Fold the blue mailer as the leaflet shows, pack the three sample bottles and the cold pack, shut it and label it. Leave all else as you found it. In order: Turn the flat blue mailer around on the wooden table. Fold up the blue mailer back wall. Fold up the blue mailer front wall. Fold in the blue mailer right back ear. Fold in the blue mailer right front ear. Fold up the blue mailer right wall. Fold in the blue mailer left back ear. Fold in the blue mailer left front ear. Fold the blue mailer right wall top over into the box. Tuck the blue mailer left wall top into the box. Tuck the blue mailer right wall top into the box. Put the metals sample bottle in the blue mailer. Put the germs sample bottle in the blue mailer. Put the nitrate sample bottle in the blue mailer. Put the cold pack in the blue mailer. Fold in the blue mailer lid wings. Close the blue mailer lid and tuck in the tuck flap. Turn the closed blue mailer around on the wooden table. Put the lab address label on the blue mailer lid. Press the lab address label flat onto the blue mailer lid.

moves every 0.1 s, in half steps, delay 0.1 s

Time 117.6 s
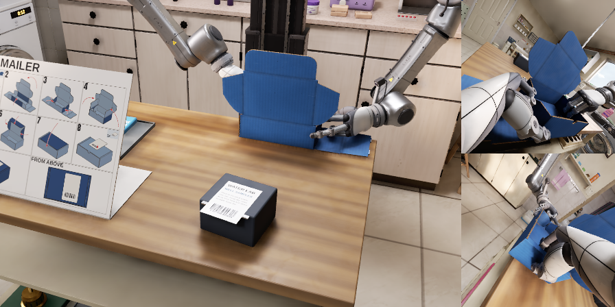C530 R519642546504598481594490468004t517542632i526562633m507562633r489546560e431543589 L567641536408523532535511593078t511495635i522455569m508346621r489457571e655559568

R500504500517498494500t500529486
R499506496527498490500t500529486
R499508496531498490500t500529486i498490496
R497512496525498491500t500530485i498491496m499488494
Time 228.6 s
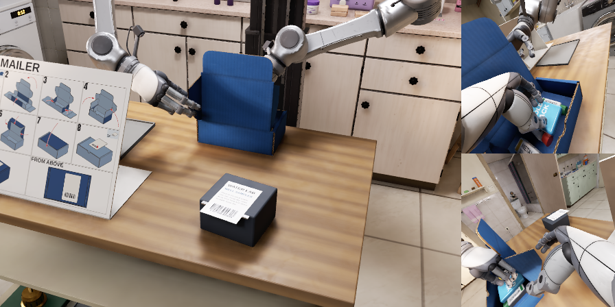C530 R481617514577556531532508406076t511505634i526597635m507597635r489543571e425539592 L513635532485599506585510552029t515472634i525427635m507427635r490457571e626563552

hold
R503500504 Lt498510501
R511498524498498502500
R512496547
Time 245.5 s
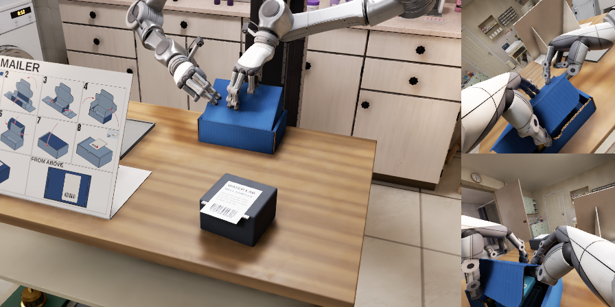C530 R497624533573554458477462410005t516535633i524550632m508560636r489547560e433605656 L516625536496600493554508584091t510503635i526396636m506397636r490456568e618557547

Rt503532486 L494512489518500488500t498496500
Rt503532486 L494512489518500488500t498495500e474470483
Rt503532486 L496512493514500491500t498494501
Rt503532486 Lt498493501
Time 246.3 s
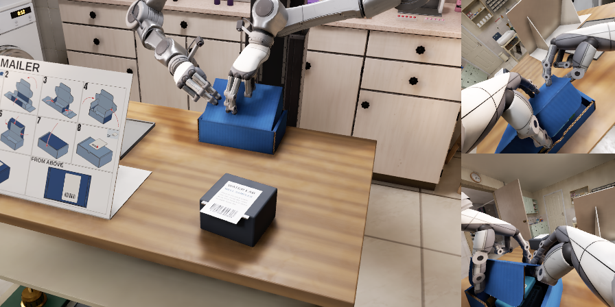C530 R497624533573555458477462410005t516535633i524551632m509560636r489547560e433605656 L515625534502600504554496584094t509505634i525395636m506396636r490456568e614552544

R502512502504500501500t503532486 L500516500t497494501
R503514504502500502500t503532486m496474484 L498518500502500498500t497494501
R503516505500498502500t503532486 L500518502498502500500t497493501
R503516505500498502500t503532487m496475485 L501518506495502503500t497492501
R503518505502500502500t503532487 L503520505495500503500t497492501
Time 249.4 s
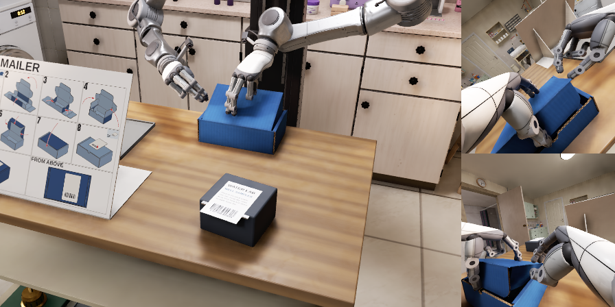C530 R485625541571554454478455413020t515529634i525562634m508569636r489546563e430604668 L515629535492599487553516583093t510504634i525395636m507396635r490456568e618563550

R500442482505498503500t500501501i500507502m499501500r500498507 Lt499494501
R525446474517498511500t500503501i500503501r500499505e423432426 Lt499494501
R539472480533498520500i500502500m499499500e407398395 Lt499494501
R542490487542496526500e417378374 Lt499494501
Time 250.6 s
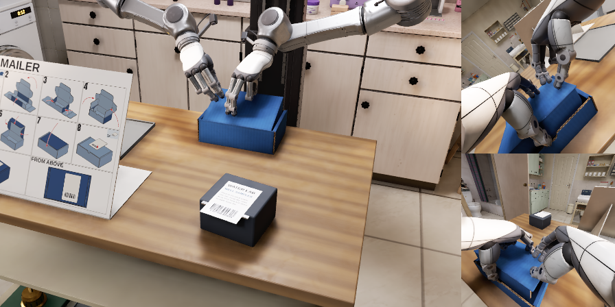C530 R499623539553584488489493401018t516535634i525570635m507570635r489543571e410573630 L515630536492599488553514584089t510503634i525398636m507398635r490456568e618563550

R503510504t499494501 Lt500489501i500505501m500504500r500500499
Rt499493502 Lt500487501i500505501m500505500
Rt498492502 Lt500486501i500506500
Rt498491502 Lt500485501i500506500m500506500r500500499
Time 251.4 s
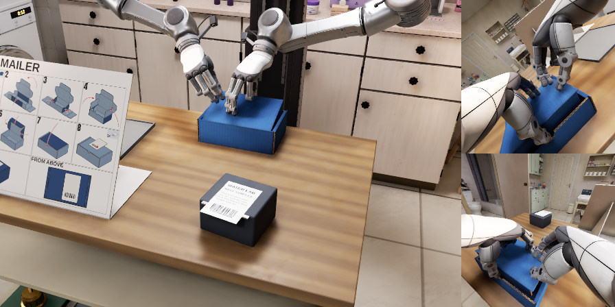C530 R499624540553584488489493401022t515532634i525570635m507570635r489543571e410574630 L515630535491599487553516583082t511498635i526401636m507400635r489456566e618564550

Lt500480500i499509500r500499499
Rt499492501 Lt501479500m500510500r500499499
R502510502 L517492505504504499500t501478499i500510500m500511499e519478494
R503518504t499495500 L541468510511506502500t501476499i500511500m500512499r500500499e548456494
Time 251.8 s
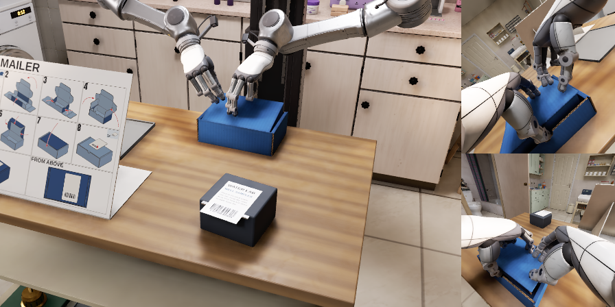C530 R499625540553584488489493401025t515529635i525570635m507570635r489543571e410574630 L516630536491599487554516583068t512490635i525407636m507405635r489455565e620563550

R503524505t499496500 L560456504515510505500t501478497i499511499m500512499r500500498e578436500
R504524507t500498500 L573458495520516506500t498512499i500495499m500496501r500501506
R503522505t500499500 L580462490522518506500t497521500i501489500m500490501r500501506
R503516504t500501500 L559472490517512505500r500501506
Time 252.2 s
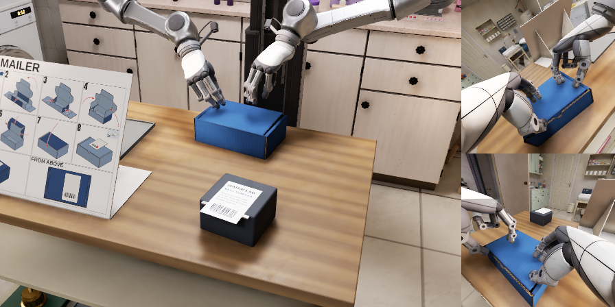C530 R500629540553584488489493401027t515527635i525570635m507570635r489543571e412577632 L531621536486599501561508579063t512487634i525408635m507408635r489456569e638548552

R500510502 L525486495r500501503
Rt500502499i500501500 Li500499500
Rt501507499i500499500m500498500r500500499
R500500502t501512497i500496499m500495498r500500497
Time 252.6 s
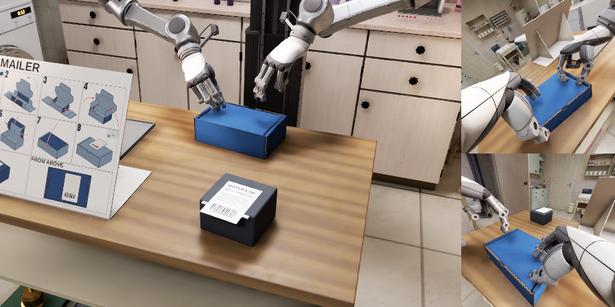C530 R500630541553584488489492401024t515530634i525570635m507569635r489543571e412578632 L534619535485599505563506578075t511495634i526404636m507404635r489457571e642544553

Rt501512497i499495499m500494498r500500497
Rt500509498i499496499r500500497
Rt500504499i500497500m500499500r500500497
Rt499503500r500500497
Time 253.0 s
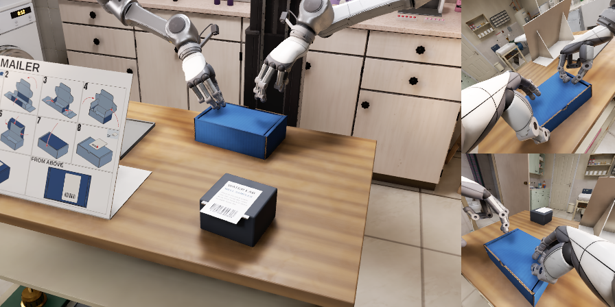C530 R500630541553584488489492401006t517542631i525564634m507564633r489544567e412578632 L534619535485599505563506578075t511495634i526404636m507404635r489457571e642544553

Rt498490503i501505501m500506502r500500504 L502500502
R500506502t498489503 L515494501503502504500
R498510502500500502500 L532488497507506505500
R499510504 L553478491513510505500
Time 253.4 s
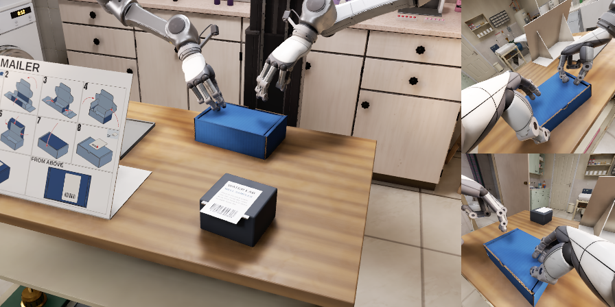C530 R500630541553584488489492401020t516532634i526569635m507568634r489543571e413578632 L537617535484598507564505576075t511495634i526404636m507404635r489457572e646541554

R500514502m500502501r500500501 L565472489518514507500
R500514502 L545478493513510505500
R499508504m499503502 L518492496
R500472508
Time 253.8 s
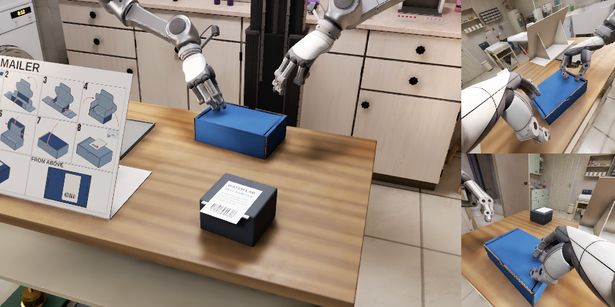C530 R500630541552584487489492401021t515532634i526569635m507569634r489543571e413579633 L546613533481597517569501572075t511495634i526404636m507404635r489457572e653531558

R502426512m499503502
R504396511m500500501e468434474
R505398513m500499500e470430472
R504434509e482454481
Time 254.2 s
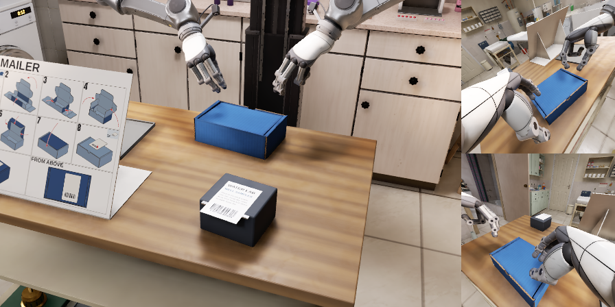C530 R500611543552584487488492401023t515531634i526569635m506571636r489543572e407567629 L546613533481597517569500572075t511495634i526404636m507404635r489457572e653530558

R501476506e494482491
R500496502e499494496
Re502498498
hold
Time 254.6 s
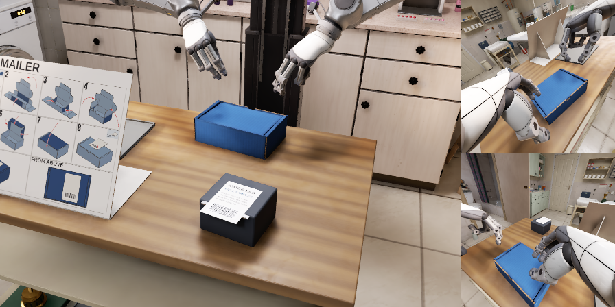C530 R501608543552584488489493401022t515531634i526569635m506570636r489543572e406565628 L546613533481597517569500572075t511495634i526404636m507404635r489457572e653530558

hold
hold
R498502502
hold
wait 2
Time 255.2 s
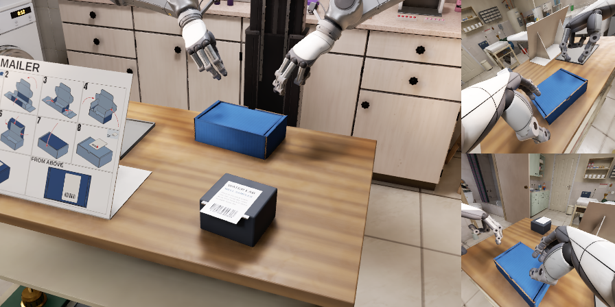C530 R500608543552584488489493401022t515531634i526569635m506570636r489543572e406565628 L546613533481597517569500572075t511495634i526404636m507404635r489457572e653530558

Lt500501500i500498499m500499500
Lt498510500i500486496m500492499r500500504
Lt496527495i500471489m500481494r499493525
Lt496534488i499465483m500465485r497457547
Lt497529484i499470481m500468483r495413535
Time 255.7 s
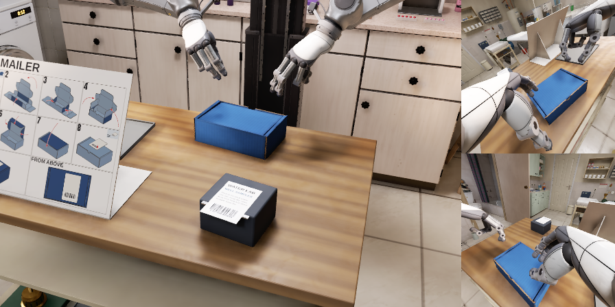C530 R500608543552584488489493401022t515531634i526569635m506570636r489543572e406565628 L546613533481597517569500572104t507521629i526375625m507382628r487446602e653530558

Lt498517487m500475484r497418511
Lt499508492r503447488
Lr504480490
Lr503491494
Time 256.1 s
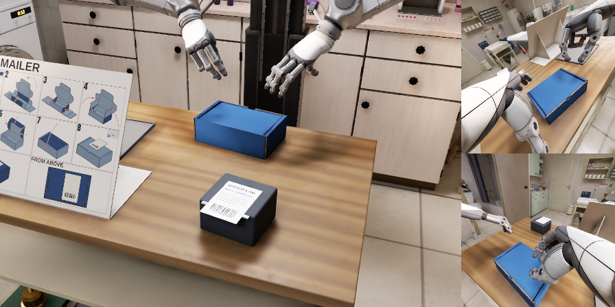C530 R500608543552584488489493401022t515531634i526569635m506570636r489543572e406565628 L546613533481597517569500572104t506539615i525358612m507357613r487360611e653530558

R477500509499494506500 Lt500501499
R431496522500482518500
R396492532499474527500 L479500498499494494500
R385490536498472529500 L435500491494482483500e426516450
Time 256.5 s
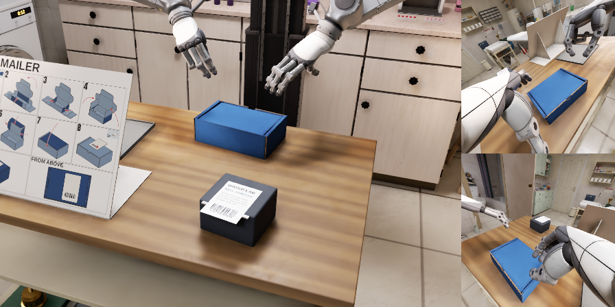C530 R487608547543590493501491400022t515531634i526569635m506570636r489543572e398553633 L545613533482597517568499574104t506539615i525358612m507357613r488357608e652531557

R381492535498470529500 L403510483491474475500e379528429
R381492535498470529500 L396526481488474474500e359538433
R383490535498470531500 L400542482489478478500e359546450
R385490536500470531500 L409554484490480482500e364552467
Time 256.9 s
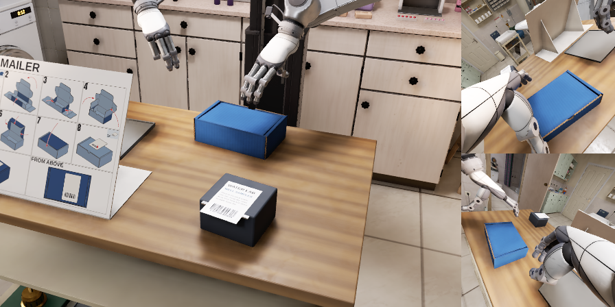C530 R461606555522597498525492404022t515531634i526569635m506570636r489543572e389529643 L524619528497600509552493585104t506539615i525358612m507357613r488357608e624539543

R385490536500470531500 L431558490493486487500e392548484
R385492536498472531500 L467554497494494493500
R408492531499478525500 L492550500
R457496517501488514500 L502548502
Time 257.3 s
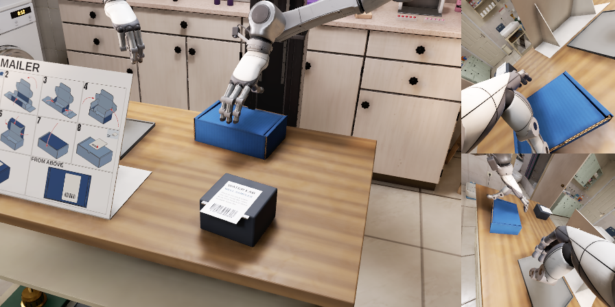C530 R435604563501600499546498411022t515531634i526569635m506570636r489543572e388510652 L515632527504600506546493588104t506539615i525358612m507357613r488357608e609548542

R491500504 L502548500
L502550500
L500538502e493522507
L503518504
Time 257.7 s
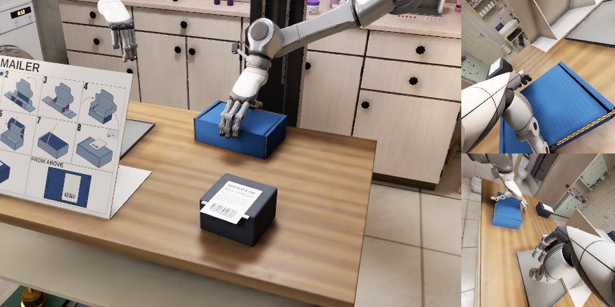C530 R435604563500600500546500411022t515531634i526569635m506570636r489543572e388508652 L515640526504600506546493588104t506540614i525358612m507357613r488357608e608554544

hold
L502506502
hold
hold
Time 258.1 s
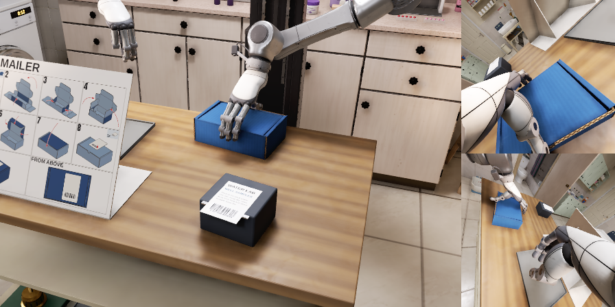C530 R435604563500600500546500411022t515531634i526569635m506570636r489543572e388508651 L515640527504600507546492588104t506540614i525358612m507357613r488357608e608554544

hold
R502500502
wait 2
L504508501i500503503m500504503r500503503
L506510499i500506506m500507506r500507507
L508512498i500509509m500510509r500510509
L510514498i500510509m500510509r500511509
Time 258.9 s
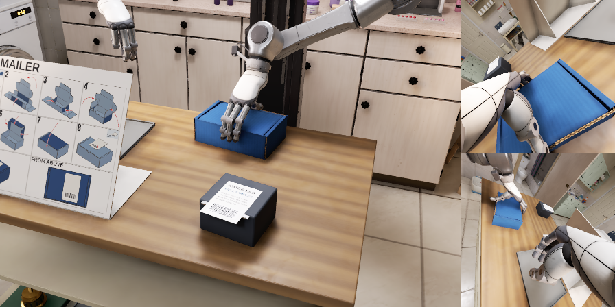C530 R435604563500600500546500411022t515531634i526569635m506570636r489543572e388508651 L515640526504600507546492588104t506540614i525364618m507364619r488364615e608554544

Li500511509m500511509r500510508
L508514498i500511508m500511508r500510508
L506514499496500503500t500497503i500501500m500499499r500504503
R504500499 Lt499495504i500502499m500496496
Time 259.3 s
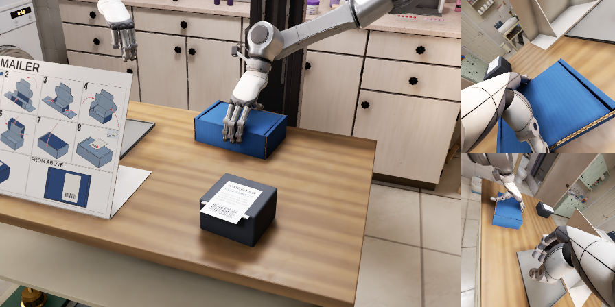C530 R435604563500600500546500411022t515531634i526569635m506570636r489543572e388508651 L515640526504600507546492589104t506540615i525371625m507375628r489375625e608554544

Lt499495504
Lt499495503i500504502m500501500r500502501
Lt499495503
Lt499495502
L508514500t499495503r501500500
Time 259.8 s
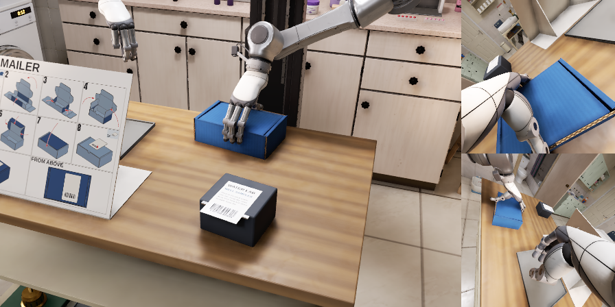C530 R435604563500600500546500411022t515531634i526569635m506570636r489543572e388508651 L515641526504600508545491589104t506539615i525372624m507373625r489375624e608554544

Lt499495504
L506512501t499494504r500501500
L505508503t500495503i499499500m500497499r500497498
L501502504t500497501i500493495m500492494r500494495
L499496504t500498501i500490492m500490492r500491492
L497492507496504503500i500492493m500492494r500492493
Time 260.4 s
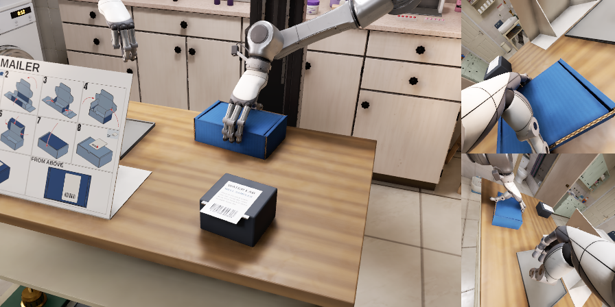C530 R435604563500600500546500411022t515531634i526569635m506570636r489543572e388508651 L515640527504600507546492589104t506538615i525366620m507365620r489369619e608554544

L497494505m500496497r500492493
hold
hold
L502500502
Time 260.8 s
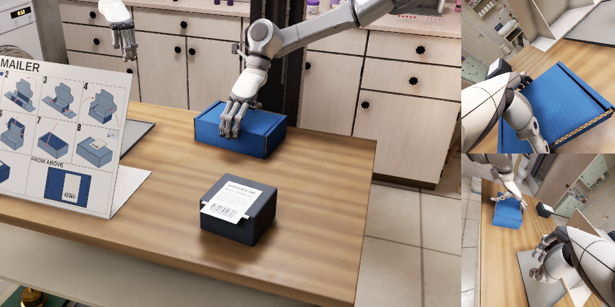C530 R435604563500600500546500411022t515531634i526569635m506570636r489543572e388508651 L515639527503600506547493588104t506537616i525362616m507361617r489361612e608554544

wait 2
Lt500496503i500504504m500504504r500503503
Lt500494506i500508506m500507506r500506506
Lt501490509i500510508m500510508r500509508
Lt500496505i500511508m500510508r500510508
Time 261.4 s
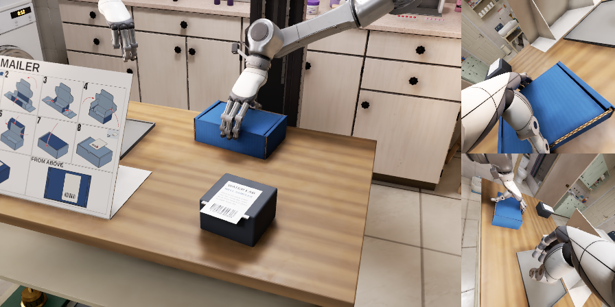C530 R435604563500600500546500411022t515531634i526569635m506570636r489543572e388508651 L515639527503600506547493588104t506533621i525369622m507369623r489367618e608554544

Lt500498501i500506505m500505504r500506505
Lt499495501i500501499m500498497
Lt500493502i500499497m500497496
Lt500493504i500502501m500501500r500502502
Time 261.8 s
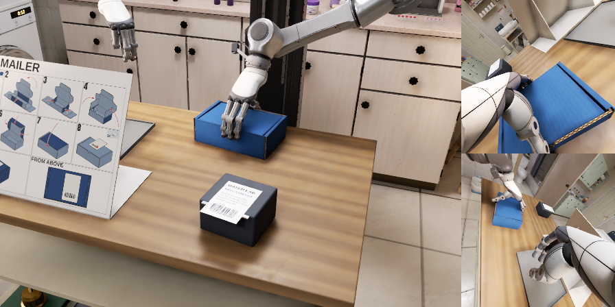C530 R435604563500600500546500411022t515531634i526569635m506570636r489543572e388508651 L515639527503600506547493588104t507525626i525371623m507371624r489372623e608554544

Lt499497501i499505503r500503501
Lt498497501i499507504m500503502r500504502
Lt498495502r500504502
Lt498493503i500507503m500503501
Lt498492503i500507503r500504502
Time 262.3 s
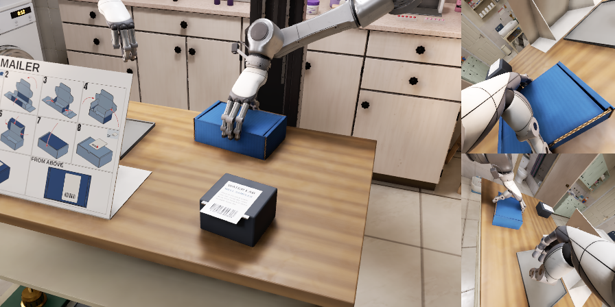C530 R435604563500600500546500411022t515531634i526569635m506570636r489543572e388508651 L514639527503600506547494588104t507526626i525373624m507373625r489374624e608554544

Lt498490504i500507504r500505502
Lt497489504
Lt497488504i500508503m500503501
Lt497487505i500509504r500505502
Lt497487505m500504502
Lt496486505r500505502
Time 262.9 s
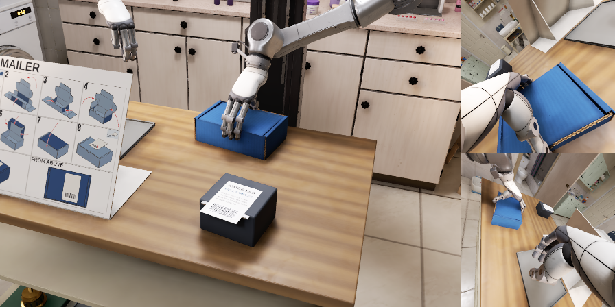C530 R435604563500600500546500411022t515531634i526569635m506570636r489543572e388508651 L514639527503600506547494588104t507525626i525375626m507375626r489375625e608554544

L504504499500506500500t496485505i500508503
L507506494500516500500t496485505r500505502
L510506490500526500500t496485505
L514506487502532500500t496485505r500505502e515474493
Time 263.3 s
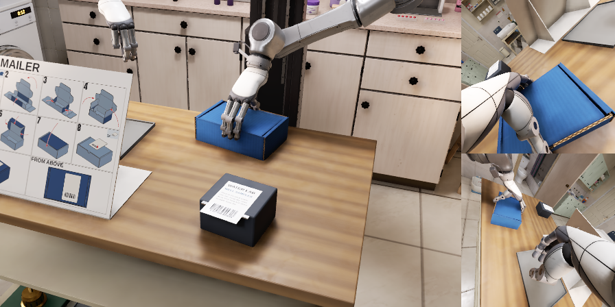C530 R435604563500600500546500411022t515531634i526569635m506570636r489543572e388508651 L515639526504600505554494584104t507525626i525376626m507375627r489376625e610552544

L514508487502536500500t495486505e512468491
L515508485500540500500t495486504
L515506485502542500500t495486504
L517506482502546500500t495485504i500506503r501505502
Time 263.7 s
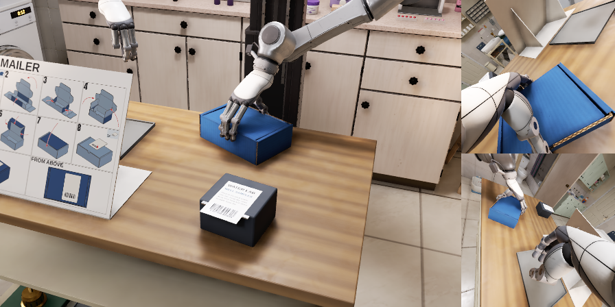C530 R435604563500600500546500411022t515531634i526569635m506570636r489543572e388508651 L517639523505600504574494567104t507525626i525376626m507375627r489376625e613545542

L517508482502550500500t494486504r501506502
L518508480502552500500t494486504i500507503
L518508480502554498500t494487504
L518508480502554498500t494487504
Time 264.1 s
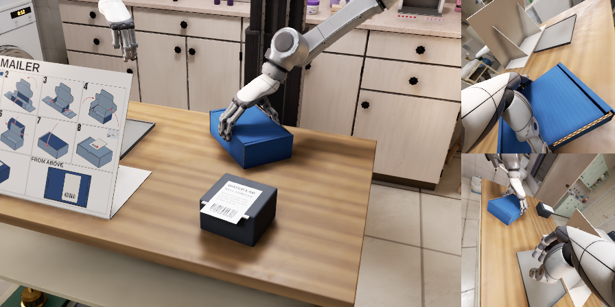C530 R435604563500600500546500411022t515531634i526569635m506570636r489543572e388508651 L520639518506600501593494535104t507524626i524375626m507375627r489376625e610534539

L518508478502554498500t493487504
L520506478502556498500t493487504e397430487
L520506478502556498500t493487504i501508503e399452494
L518506478502554498500t493487504e417480503
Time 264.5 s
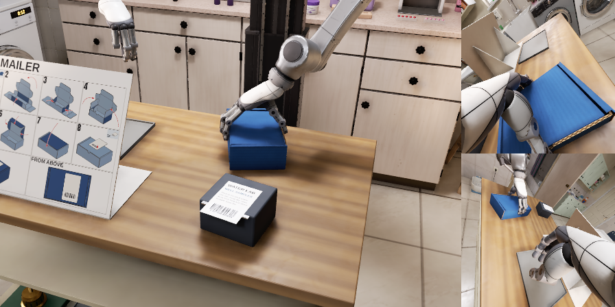C530 R435604563500600500546500411022t515531634i526569635m506570636r489543572e388509651 L524639513506600499600494495104t507525626i524375626m507375627r489376625e593520537

L516506480502554498500t493486504i501507503e440506504
L517504482501552496500t492486504e462524504
L517506484499548496500t492486504e478536503
L515506485500546498500t492487504r500506502e484544503
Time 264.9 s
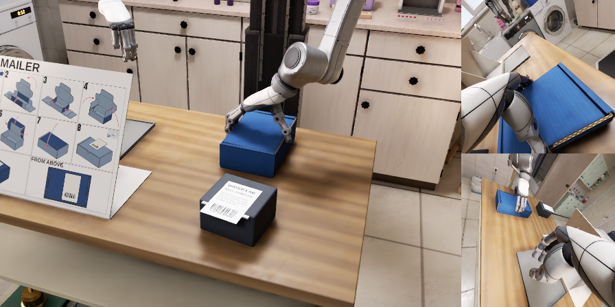C530 R435604563500600500546500411022t515531634i526569635m506570636r489543572e388508651 L527639508506600496591493458104t507525626i525376626m507375627r489376625e586523537

L514506487502542498500t492487504e485548505
L514506487502538498500t492487504e485546507
L512506489500534498500t492486504r501506502e485540507
L511506492500530498500t492485504e485540507
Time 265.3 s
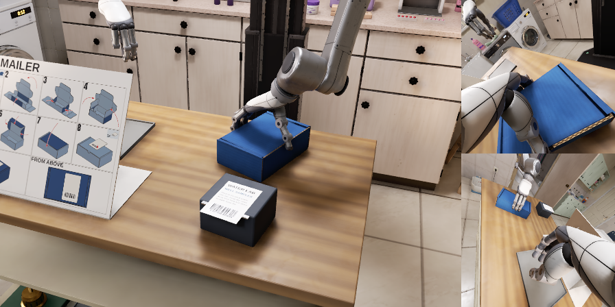C530 R435604563500600500546500411022t515531634i526569635m506570636r489543572e388508651 L529639505504600495574494433104t507525626i525376626m507376627r489377625e584532538

L509506494500522498500t492485504e489534506
Lt491486504e493520504
Lt491487503r501507503
Lt491486503
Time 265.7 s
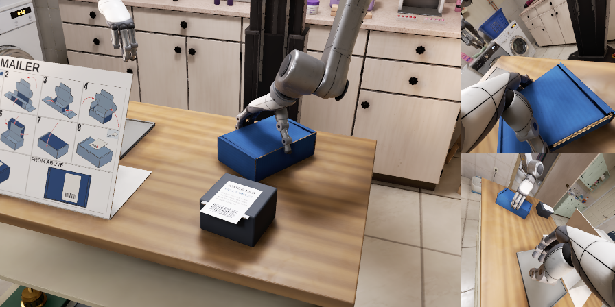C530 R435604563500600500546500411022t515531634i526569635m506570636r489543572e388508651 L530639503504600495566494425104t507524626i525376626m507376627r489376625e583535539

Lt491486503
Lt495494502i500504502m500502501r500504501
Lt500501500i500501500m500501500r500501500
Lt500501500i500501500m500500499r500500499
Lt500501500i500500499m500499499r500499499
Lt500502499i500499499m500499499
Lt500502499i500499499m500498499r500499499
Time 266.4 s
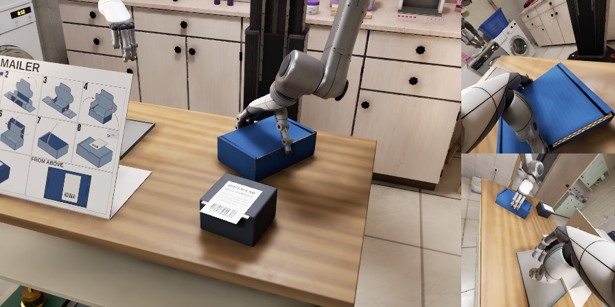C530 R435604563500600500546500411022t515531634i526569635m506570636r489543572e388508651 L530639503504600495566493425104t507526625i525374625m507374626r489374624e583536539

Lt499505496i500495496m500495496r500495496
Lt499509489i500488491m500491492r500490491
Lt499512488i500488491m500490492r500492493
Lt499516488i500493495r500492493
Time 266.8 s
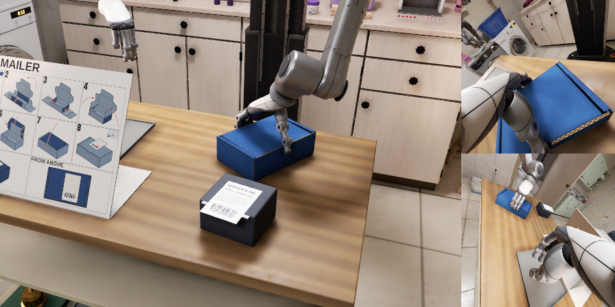C530 R435604563500600500546500411022t515531634i526569635m506570636r489543572e388508651 L530639504504600495566493425104t508517626i525365618m507367620r489367617e583536539

Li500499500r500495496
Lt499515489
hold
hold
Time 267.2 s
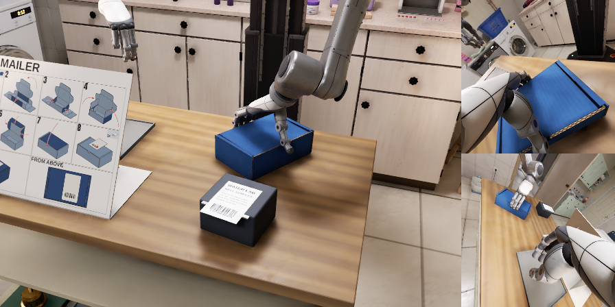C530 R435604563500600500546500411022t515531634i526569635m506570636r489543572e388508651 L530639504504600495565493425104t506535618i525362616m507362617r489360612e583536539

Lt500503498
hold
L502478502e507484496
L502436502e531456492
L510408500501496506500e561448489
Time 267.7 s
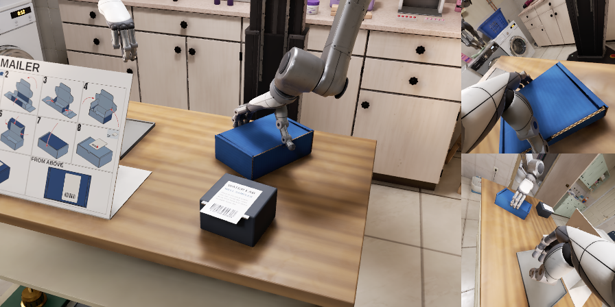C530 R435604563500600500546500411022t515531634i526569635m506570636r489543572e388508651 L530633504504600494565493425104t506537616i525362616m507362617r489360612e586531538

L526404497505488515500e587454494
L547414492512480526500
L563428487516472538500
L567450488518466545500
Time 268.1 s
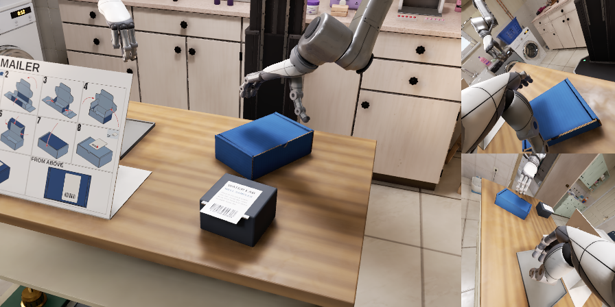C530 R435604563500600500546500411022t515531634i526569635m506570636r489543572e388508651 L538614502486599500575510435104t506537616i525362616m507362616r489360612e609522538

L563472491518464547500
L559486490518464547500
L557494490518464547500
L560498492518464547500
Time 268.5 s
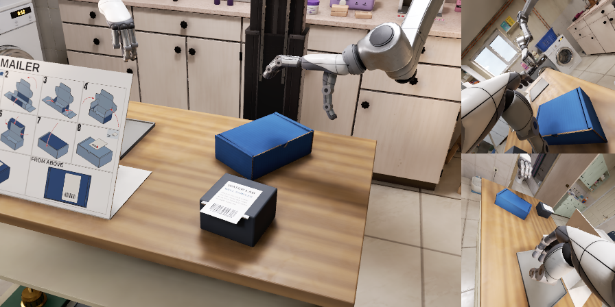C530 R435604563500600500546500411022t515531634i526569635m506570636r489543572e388508651 L549608499453588504580545460104t506537616i525362616m507362616r489360612e632532545

L560498492516464548500
L560498494516464548500e558558543
L558500494516464548500
L556502495516462548500
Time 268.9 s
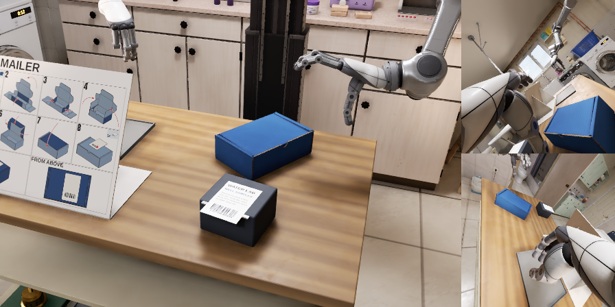C530 R435604563500600500546500411022t515531634i526569635m506570636r489543572e388508651 L561606497425566498566574488104t506537616i525362616m507362616r489360612e646544555

L554502495516462548500
L542502497512470536500
L520502500506484517500
L504502501501496506500
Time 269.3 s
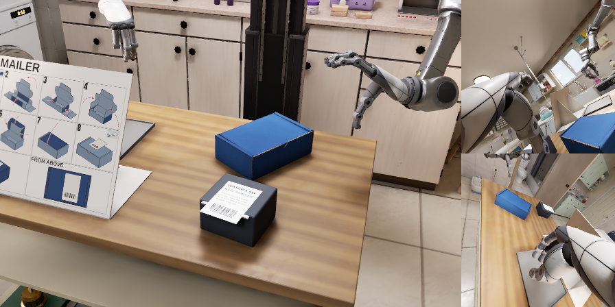C530 R435604563500600500546500411022t515531634i526569635m506570636r489543572e388508651 L568605496412546487546589507104t506537616i525362616m507362616r489360612e652553563

hold
hold
Lt500499501i500501501
Lt500494505i500506507m500503503r499510505
Lt501486511i500518514m500511510r498549510
